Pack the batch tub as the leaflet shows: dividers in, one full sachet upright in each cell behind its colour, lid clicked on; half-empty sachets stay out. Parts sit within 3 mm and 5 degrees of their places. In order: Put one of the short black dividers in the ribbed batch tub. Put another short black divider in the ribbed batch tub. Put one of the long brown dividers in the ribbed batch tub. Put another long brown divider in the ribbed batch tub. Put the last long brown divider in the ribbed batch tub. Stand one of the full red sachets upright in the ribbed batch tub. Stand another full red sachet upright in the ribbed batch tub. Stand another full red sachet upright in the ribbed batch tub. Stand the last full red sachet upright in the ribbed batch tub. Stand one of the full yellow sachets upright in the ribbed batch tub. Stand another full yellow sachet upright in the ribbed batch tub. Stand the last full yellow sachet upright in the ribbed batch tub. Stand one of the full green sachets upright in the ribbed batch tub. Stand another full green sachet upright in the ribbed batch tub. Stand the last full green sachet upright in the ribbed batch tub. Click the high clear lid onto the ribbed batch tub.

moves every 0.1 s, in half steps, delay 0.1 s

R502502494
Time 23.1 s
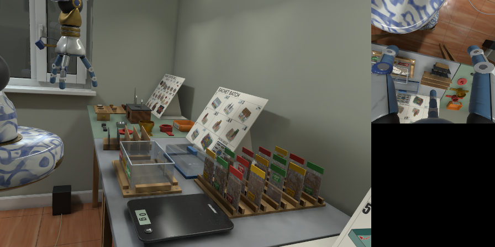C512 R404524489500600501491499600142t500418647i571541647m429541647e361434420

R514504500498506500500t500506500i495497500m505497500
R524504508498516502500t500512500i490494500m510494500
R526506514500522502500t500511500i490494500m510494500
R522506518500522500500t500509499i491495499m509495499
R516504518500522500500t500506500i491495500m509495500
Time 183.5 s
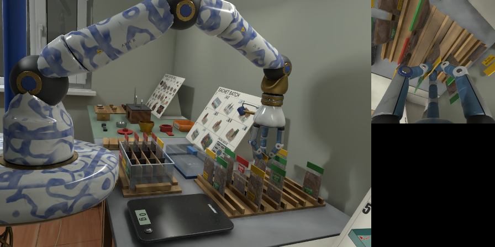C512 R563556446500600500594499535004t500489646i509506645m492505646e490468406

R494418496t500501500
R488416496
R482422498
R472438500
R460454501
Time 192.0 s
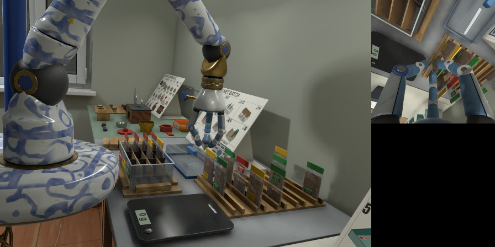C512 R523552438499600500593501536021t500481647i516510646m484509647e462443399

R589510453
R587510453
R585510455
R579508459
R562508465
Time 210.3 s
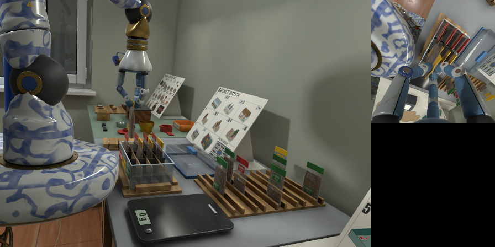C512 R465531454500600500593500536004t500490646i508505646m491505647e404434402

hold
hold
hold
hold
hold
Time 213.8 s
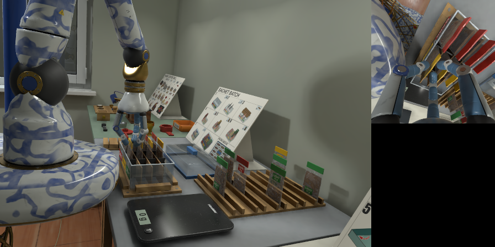C512 R465558454500600500592500540021t500482646i516509646m484509647e431433405

R494462494502508502500
R494476494500506500500
R494490492500502500500
hold
hold
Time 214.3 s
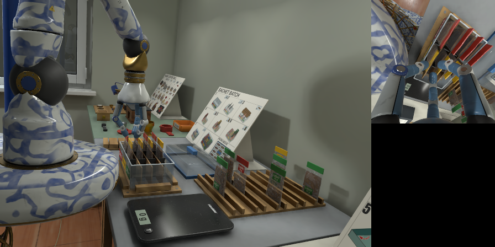C512 R465553454500600500593500536022t500481646i516510646m484509647e424432404

R504478490
R520462488500500500500
R550470487502500496500
R582490483502500494500
R598502481502500494500
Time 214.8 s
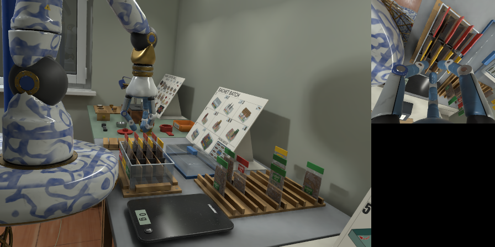C512 R476548453503600502593497536022t500481646i516510646m484509647e426432404

R600506483504500492500
R600506485504500492500
R602506485502500492500
R602506485504500490500e608534497
R602506483504500490500
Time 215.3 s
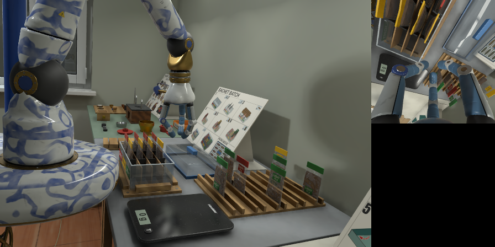C512 R505550451509600504593490535022t500481646i516510646m484509647e448436401

R602506483504500490500
R602506485502500490500
R602506487502500492500
R602506485504500492500
R602506485504500490500
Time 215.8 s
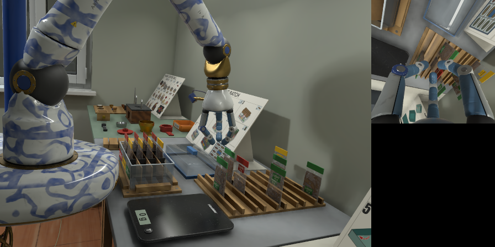C512 R534552447515599507592484535022t500481646i516510646m484509647e466445398

R600506487504500490500
R602508487504500490500
R602508487504500490500
R602508487504500490500
R602508487504500490500
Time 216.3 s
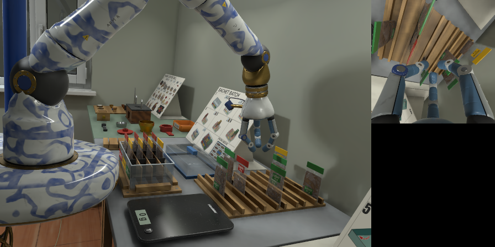C512 R563553444522597509591476534022t500481646i516510646m484509647e482458397

R602508487504500490500e572590527
R600508487502500490500
R598508485502500490500
R590508487504500490500
R570508489504500492500
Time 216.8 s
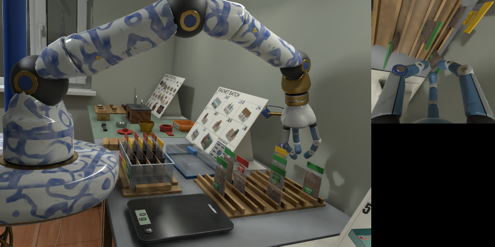C512 R591555441528595512589470534022t500481646i516510646m484509647e496479399

R546506493502500494500
R520504494
hold
hold
hold
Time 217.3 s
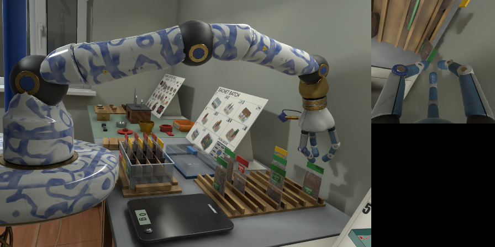C512 R599555440530595512588468534022t500481646i516510646m484509647e500488403

hold
hold
R490502496
R490502498
hold
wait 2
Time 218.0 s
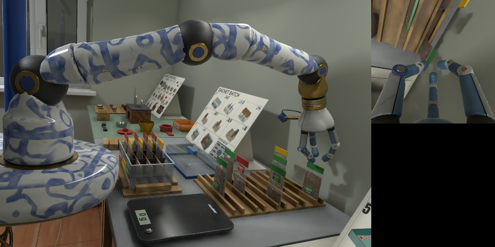C512 R599556441530595512588467534022t500481646i516510646m484509647e500488403

R490520494502500498500
R492538492
R494542492500498498500
R494538496
R492524496
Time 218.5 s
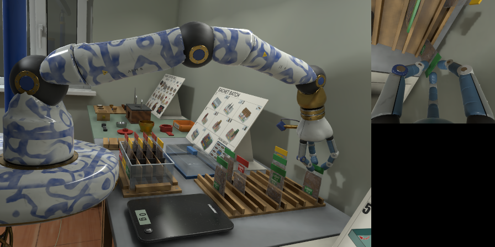C512 R599564440531594512588467534022t500481646i516510646m484509647e501490402

hold
hold
Rt500502500i498499500m502499500
Rt500504500i496498500m504497500
Rt500504500
Rt500504500i496498500m505497500
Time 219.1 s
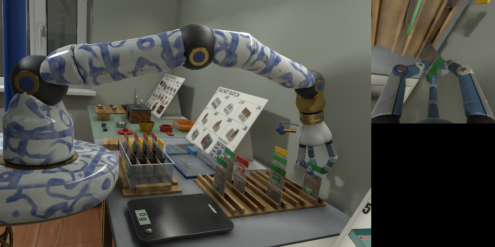C512 R599565440531594512588466534017t500484646i514509646m486508647e501490402

Rt500504500i496497500
Rt500502499i498498499m503499498
Rt500501500i499499500m501500500
Rt500502500i498499499m503498499
hold
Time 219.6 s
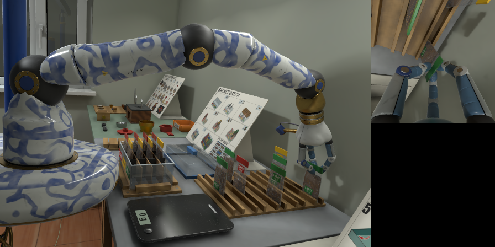C512 R599565440531594512588466534008t500487646i511506646m490506646e501490402

Rt500501499
Rt500501499i498499499m502499499
hold
hold
R490496496
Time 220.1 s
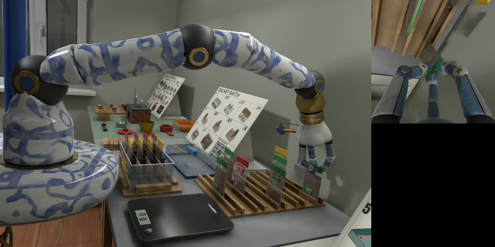C512 R599565440531594512588466534004t500489646i509505645m493504645e501490402

R488486496
R486470494
R484456492
R482440492
R478426492
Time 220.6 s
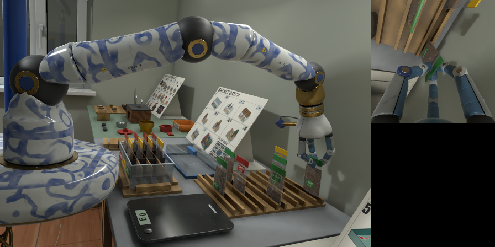C512 R598557440531594512588466534003t500489646i509505645m493504645e498483400

R474420490
R472420490
R468432492500500502500
R462444494
R454462495500500504500
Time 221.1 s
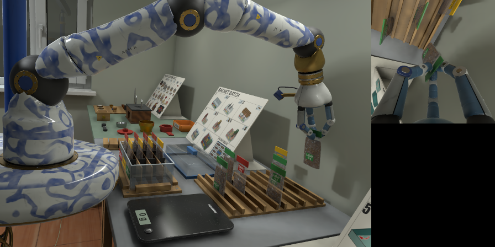C512 R592536439531594512588466534003t500489646i509505645m493504645e491470398

R444478497498500506500e490486516
R430490503498500506500
R418498503498500508500
R406500503498500510500
R400500505498500510500
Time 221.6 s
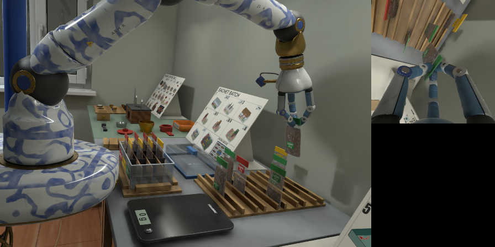C512 R574531440527596510589471534003t500489646i509505645m493504645e479455394

R394500505496500510500
R392500505496500512500
R390500505498500514500
R390500505498500514500
R390500505496500512500
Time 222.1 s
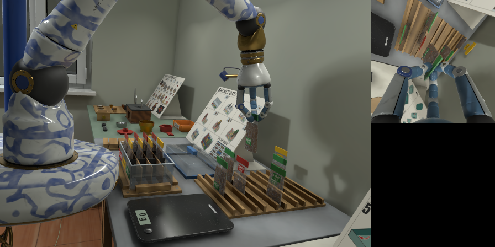C512 R545532442518598507592481534003t500489646i508505645m493504645e460442395

R390500505496500512500
R390498505498498512500
R390498505498498512500
R394498503496500512500
R402498503496500512500
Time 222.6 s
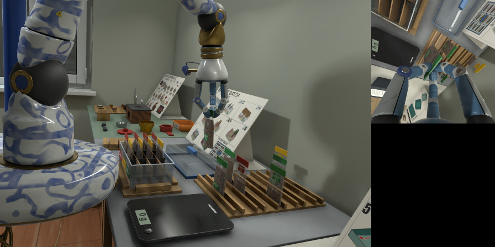C512 R515532444510599503593490535003t500489646i508505645m493504645e440434399

R414498501498500512500
R424498501498500510500
R438498499498498508500
R452498497500498508500
R468500496
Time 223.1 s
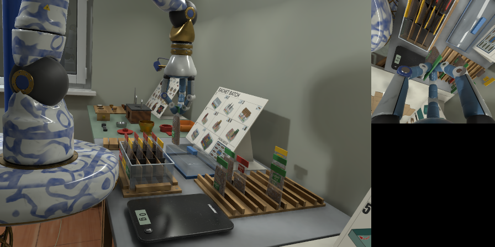C512 R495531446503600500594497535003t500489646i508505645m493504645e427432402

R480500494
R488498494500500502500
R492500494
R494500494
hold
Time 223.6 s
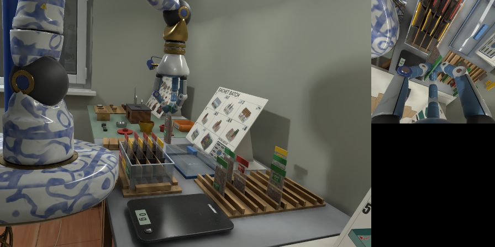C512 R492531446501600500594499535004t500489646i509505645m493505645e425432403

hold
hold
hold
hold
R496500492
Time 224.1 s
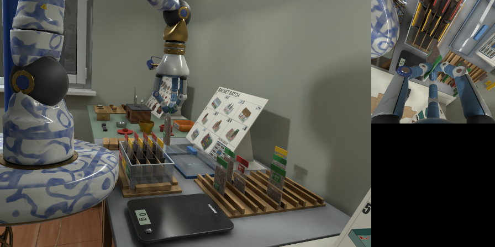C512 R492531446501600500594499535003t500489646i508505645m493504645e425432403

hold
R496500492
hold
hold
hold
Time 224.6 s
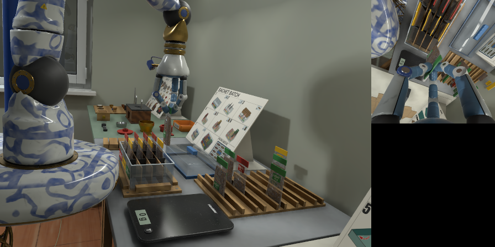C512 R492531446501600500594499535003t500489646i508505645m493504645e425432403

R496508494500496500500
R494518494500494500500
R494530494500492502500
R494536496500492500500
R496540496500494500500
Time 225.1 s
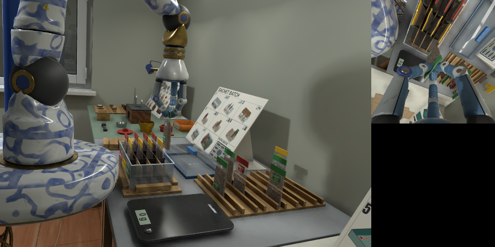C512 R492537446500600500592500539003t500489646i508505645m493504645e430432402

R494542496502494500500
R496542494
R496538494e578516495
R496522494
hold
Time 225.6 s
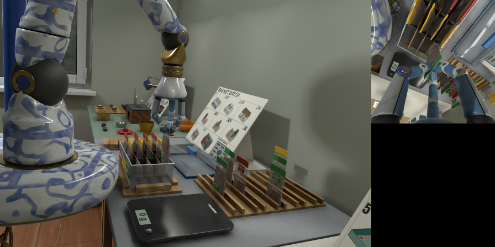C512 R492548446500600500591500542003t500489646i508505645m493504645e439434401

R494498494500500500500
hold
hold
R496496494
hold
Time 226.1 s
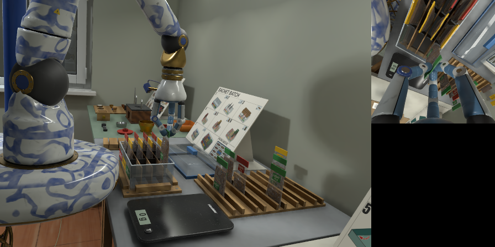C512 R492548446501600500591500542003t500489646i508505645m493504645e439434401

hold
hold
hold
hold
R498498494
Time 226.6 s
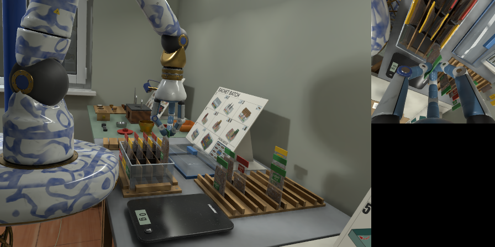C512 R492548446501600500591500542003t500489646i508505645m493504645e439434401

R500498492
R500498492
R500498492
R500498492
hold
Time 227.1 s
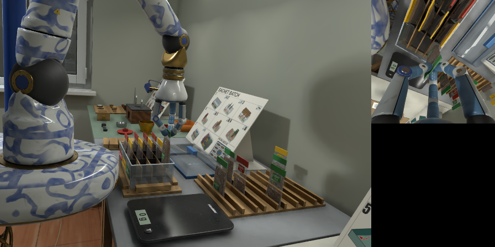C512 R493548446501600500591500542003t500489646i508505645m493504645e440434400

R498498492
hold
hold
hold
hold
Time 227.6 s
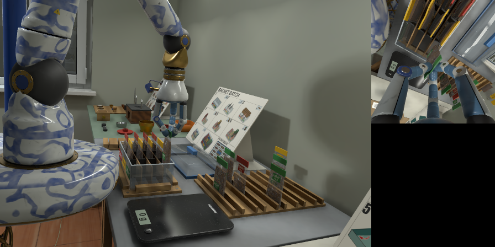C512 R493548446501600500591500542003t500489646i508505645m493504645e440434400

hold
hold
R496500496
R496512494
R494528494502498500500
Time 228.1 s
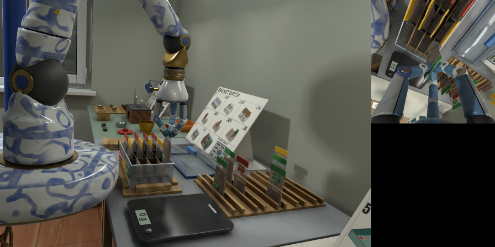C512 R493549446501600500591499542003t500489646i508505645m493504645e441434400

R494540494
R496544494
R496538496
R496530494
R496516494
